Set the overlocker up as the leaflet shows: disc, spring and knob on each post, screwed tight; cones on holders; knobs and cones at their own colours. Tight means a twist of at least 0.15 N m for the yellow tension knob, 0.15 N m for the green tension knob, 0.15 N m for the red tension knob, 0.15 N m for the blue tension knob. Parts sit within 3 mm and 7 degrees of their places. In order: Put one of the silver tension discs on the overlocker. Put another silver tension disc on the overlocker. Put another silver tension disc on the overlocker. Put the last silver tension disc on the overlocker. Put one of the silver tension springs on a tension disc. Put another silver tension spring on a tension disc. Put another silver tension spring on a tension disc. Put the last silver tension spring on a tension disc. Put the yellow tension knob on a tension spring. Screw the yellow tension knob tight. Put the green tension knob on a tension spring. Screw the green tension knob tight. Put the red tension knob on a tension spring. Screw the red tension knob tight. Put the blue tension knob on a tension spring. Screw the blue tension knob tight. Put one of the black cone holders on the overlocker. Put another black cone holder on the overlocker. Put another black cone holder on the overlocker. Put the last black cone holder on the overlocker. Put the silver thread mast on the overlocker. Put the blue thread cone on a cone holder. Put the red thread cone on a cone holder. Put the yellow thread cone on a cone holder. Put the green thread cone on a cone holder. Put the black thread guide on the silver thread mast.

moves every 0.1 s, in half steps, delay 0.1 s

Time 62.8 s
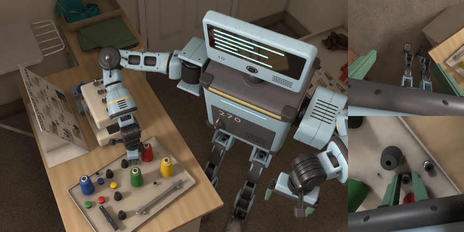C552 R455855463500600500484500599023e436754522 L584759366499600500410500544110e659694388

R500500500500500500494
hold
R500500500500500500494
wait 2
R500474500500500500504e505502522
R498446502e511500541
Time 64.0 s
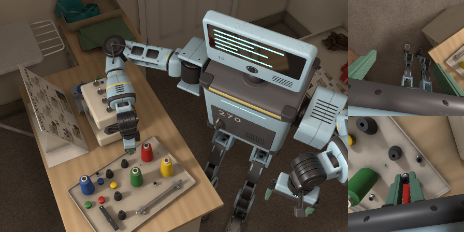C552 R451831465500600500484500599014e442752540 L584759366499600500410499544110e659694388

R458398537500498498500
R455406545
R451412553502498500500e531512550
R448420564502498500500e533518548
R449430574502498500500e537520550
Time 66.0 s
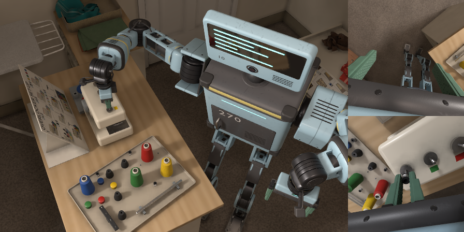C552 R430799497501600501480500598014e462756566 L584759366499600500410500544110e659694388

hold
hold
R500514500
R500526500
R500526500
R500524500
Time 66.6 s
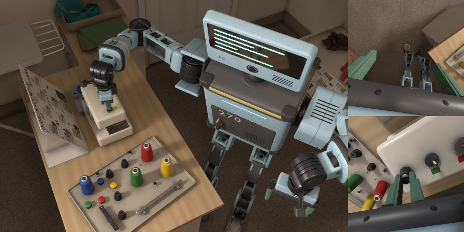C552 R430801497501600500480500598015e462756567 L584759366499600500410499544110e659694388

R500522500500500498504
R500508500500500500504
hold
R502498500
hold
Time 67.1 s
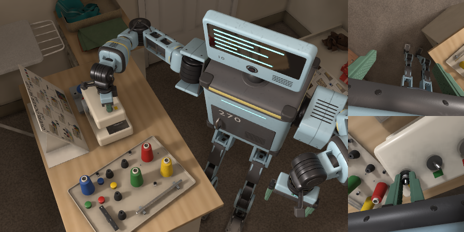C552 R430805497501600500480500598014e462756567 L584759366499600500410500544110e659694388

hold
R500500500500500498514
R500500500500500500509
R500500500500500500500
hold
hold
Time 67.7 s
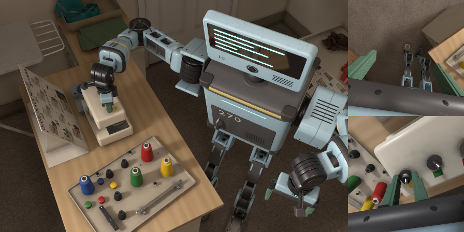C552 R430805497501600500480500598023e462756567 L584759366499600500410500544110e659694388

hold
R500474500
R502450498e496506496
R509448487
R522462474500498500507
R539488451500494500500
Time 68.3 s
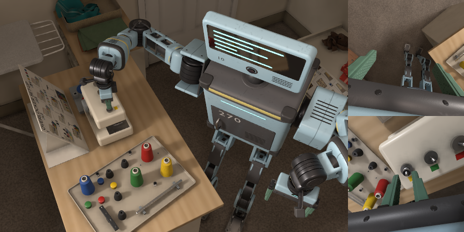C552 R431797497501600500480500598023e461756566 L584759366500600500410500544110e659695388

R552520434500492500500
R561544424500492500500
R565556419500492500500
R565562419500492500500
R563564422498494500500
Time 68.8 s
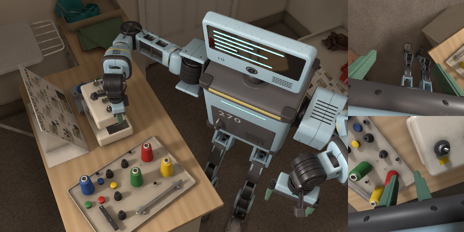C552 R445803479500600501474499597030e452753556 L584759366500600500410500544110e659695388

R561566422498494500500
R561568422498492500500
R561570422498492500500e456498387
R559570422498492500500e464500380
R557570422498492500500
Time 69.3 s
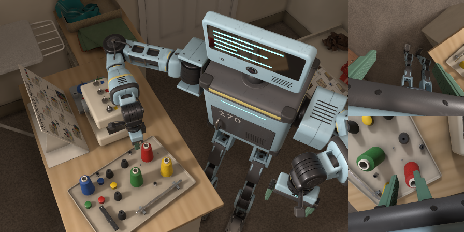C552 R461821459500600501468499595030e438751531 L584759366500600500410500544110e659695388

R557572426500492498500
R553568426498492500500
R550562433498494500500
R539550449498496500500
R526536464498496500500e508514443
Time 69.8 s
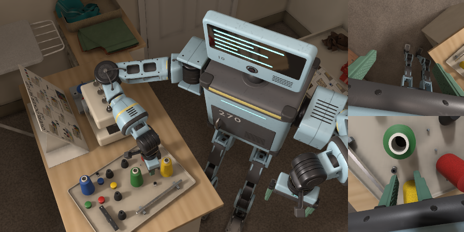C552 R478840438500600501461500592030e435759495 L584759366500600500410500544110e659694388

R513520481e506504468
Re501502490
hold
hold
hold
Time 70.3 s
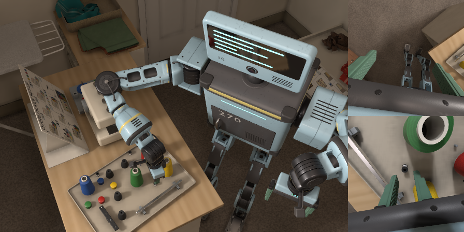C552 R480844434500600500459500591030e436759491 L584759366500600500410500544110e659695388

hold
R500520498
R500538496
R500542496
R500536496
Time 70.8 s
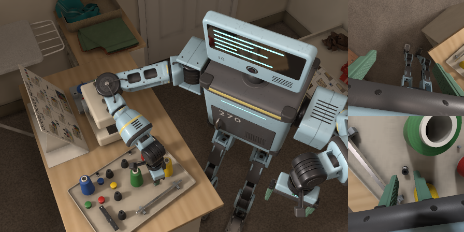C552 R480848434500600500459500591030e436761490 L584759366499600500410499544110e659695388

R500528498
R500522500
R500512500
hold
hold
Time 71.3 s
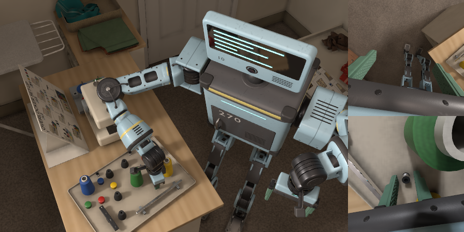C552 R480855433500600500459500591030e437765488 L584759366499600500410500544110e659694388

R500500500500500500493
hold
R500500500500500500493
R502500500500500500493
hold
R500500500500500500494
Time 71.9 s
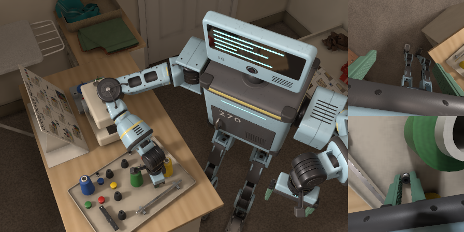C552 R480855433500600500459500591016e437765488 L584759366499600500410500544110e659695388

hold
R500500500500500500494
hold
hold
R500474502500500500504
R496444504
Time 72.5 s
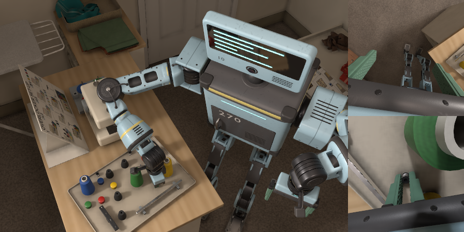C552 R480855434500600500459500591014e437765488 L584759366499600500410500544110e659695388

R489418513
R482404527e489450549
R473400542502498500500e489446571
R464404555e494454589
R456412567
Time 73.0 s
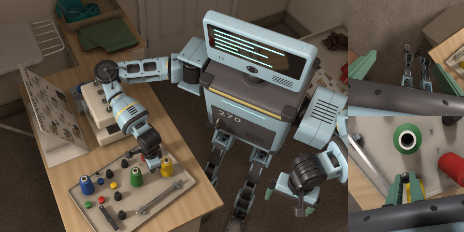C552 R474828442500600499459500591014e434752505 L584759366499600500410499544110e659694388

R451418571
R447424578502498500500
R443430580
R439436584502498500500
R438442586
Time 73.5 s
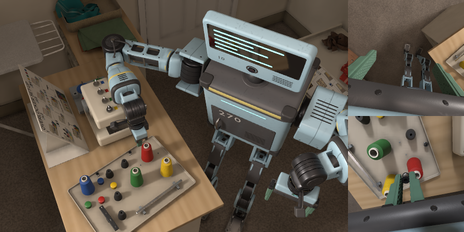C552 R461810460500600500458501591014e439749531 L584759366499600500410499544110e659694388

R436448588
R432452591502498500500e554526591
R432458591
R430462593
R428470595
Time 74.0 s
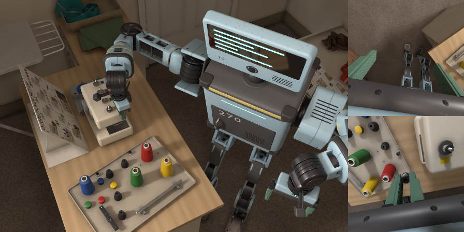C552 R442795486501600499456501590014e456756561 L584759366499600500410499544110e659694388

R428476595502498500500e552484553
R430486591e547464545
R435496582e538472534
R450512561
R466520538
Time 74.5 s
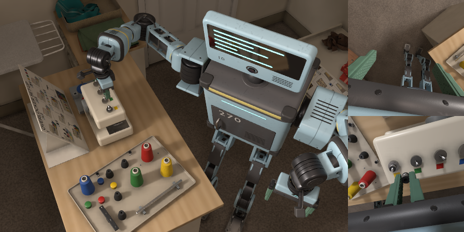C552 R426793508501600500455501589014e467751571 L584759366499600500410499544110e659694388

R483518519
hold
hold
hold
R500506500
R500512498
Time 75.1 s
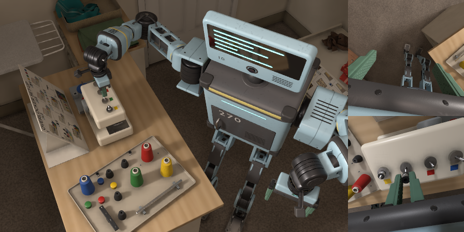C552 R424795510501600500455500589014e468751572 L584759366499600500410499544110e659694388

R500514498
R500512500
R500510500
R500508500
hold
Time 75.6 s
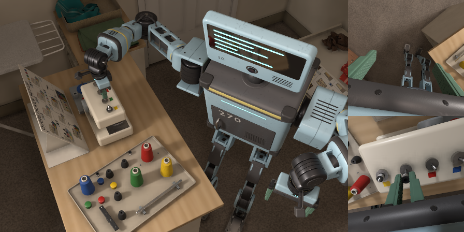C552 R423798510501600500455500590014e468751572 L584759366499600500410500544110e659694388

hold
hold
R500514500
R500526500
R500526500
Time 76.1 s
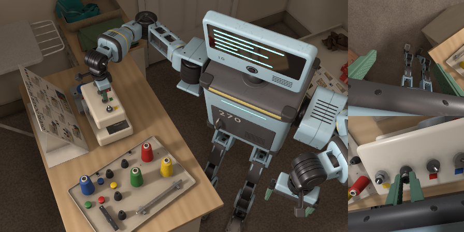C552 R423801510501600500455500590014e469751572 L584759366499600500410500544110e659694388

R500524500
R500520500500498498504e500508500
R500514500500498498504
hold
hold
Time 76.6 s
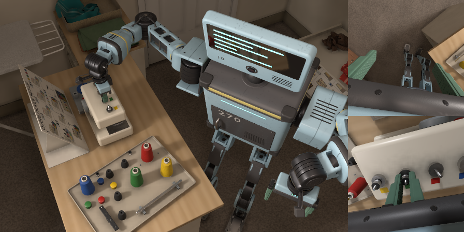C552 R423804510501600500455500589014e469752572 L584759366500600500410500544110e659694388

hold
hold
R500500500500500500514
R500500500500500500510
hold
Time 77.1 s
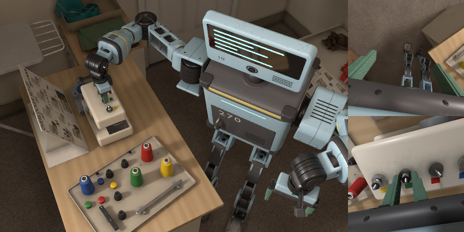C552 R423804510501600500455500589027e469752572 L584759366499600500410500544110e659694388

hold
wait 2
R500474500
R500448496500502500500
R502442476502510498500
R503452450502518498507
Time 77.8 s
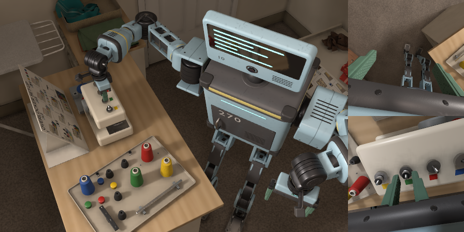C552 R423799510501600500455500589024e468751572 L584759366499600500410500544110e659694388

R501476418502532496500e440498448
R501502394501546492500e427498429
R498526384501552492500e426498419
R496544386501554492500
R495560392499554492500
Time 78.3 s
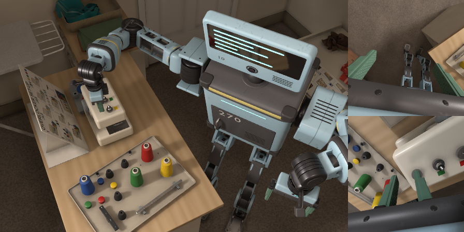C552 R424795487506600501487500599031e452750557 L584758366499600500410500544110e659694388

R493572398497554492500
R490580404497556492500
R486588411495556492500
R484596417496554494500
R485600425496554494500
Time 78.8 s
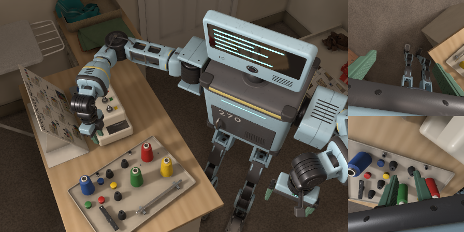C552 R421814461513599496537499593031e440751535 L584759366500600500410500544110e659694388

R484598437494554494500
R485596449494552496500
R488580465494540498500
R491558481496526498500
R494530494
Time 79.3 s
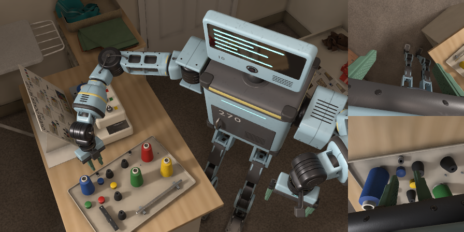C552 R418841444514598485576499566031e436758519 L584759366499600500410500544110e659694388

R498510500498504500500
hold
hold
R498520500
R496540500
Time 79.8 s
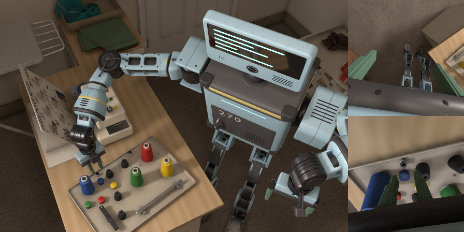C552 R417843444513598484578500563031e436759519 L584759366499600500410499544110e659694388

R496546500
R496538500e499508484
R498530500e499504486
R500522500
R500512500
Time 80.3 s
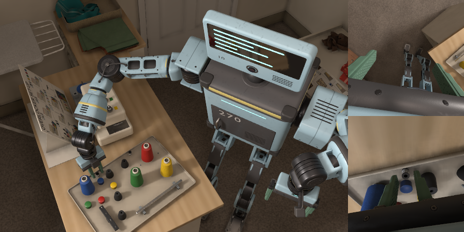C552 R417853444513598484578500563031e436762515 L584758366499600500410500544110e659694388

hold
R500500500
R500500500500500500493
hold
R500500500500500500493
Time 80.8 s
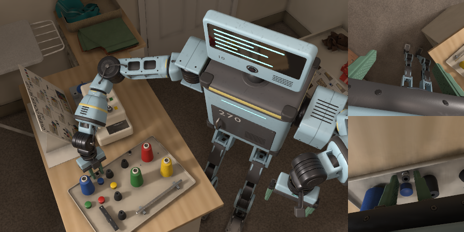C552 R417855444513598484578500563024e436762514 L584759366499600500410500544110e659694388

hold
R500500500500500500493
hold
R500500500500500500494
hold
hold
R500500500500500500504
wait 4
R500474500
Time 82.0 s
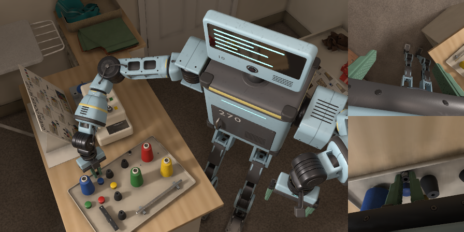C552 R417855444513598484578500563014e436762514 L584759366499600500410500544110e659694388

R500444502500498500500
R497416510500492500500
R495400520500484500500
R492392533500478500500
R489394547500474500500
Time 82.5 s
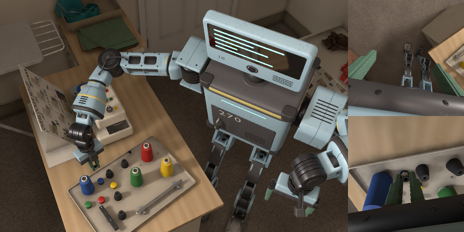C552 R416838446514598484574500567014e436757521 L584759366499600500410499544110e659694388

R486400561500472500500
R487406573502472498500
R490418585502472498500
R490428595502472500500
R493436603500470500500
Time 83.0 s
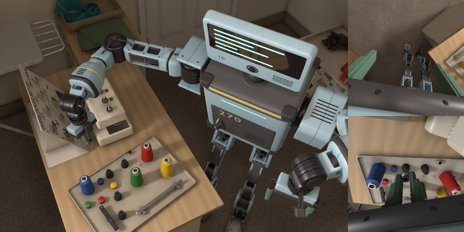C552 R413812463517598488555501584014e441750537 L584759366499600500410499544110e659694388

R495444609500470498500e532496566
R501454612502472498500e538504566
R506462614502472500500
R510470616502472500500
R514478617502472498500
